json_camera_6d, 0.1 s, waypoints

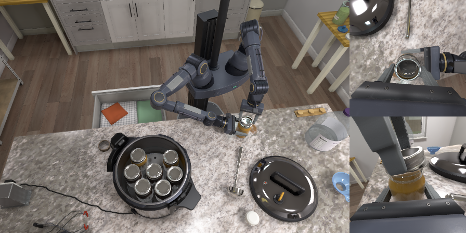R 414 71 1296, 96 26 11, -15 81 -56, 76. L 404 20 1228, -4 72 69, -95 -24 20, 69. Base. Camera 1168, -1 -57 -82
{"right": {"position": [0.414, 0.071, 1.296], "rotation": [0.237, -0.522, -0.819, -0.152, 0.813, -0.562], "gripper": 0.076}, "left": {"position": [0.404, 0.020, 1.228], "rotation": [-0.304, 0.647, -0.699, -0.952, -0.235, 0.196], "gripper": 0.069}, "base": [0.000, 0.000, 0.000]}

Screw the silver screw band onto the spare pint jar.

{"right": {"position": [0.414, 0.071, 1.297], "rotation": [0.252, -0.512, -0.821, -0.153, 0.817, -0.556], "gripper": 0.066}, "left": {"position": [0.404, 0.027, 1.233], "rotation": [-0.301, 0.721, -0.624, -0.954, -0.233, 0.190], "gripper": 0.060}, "base": [0.000, 0.000, 0.000]}
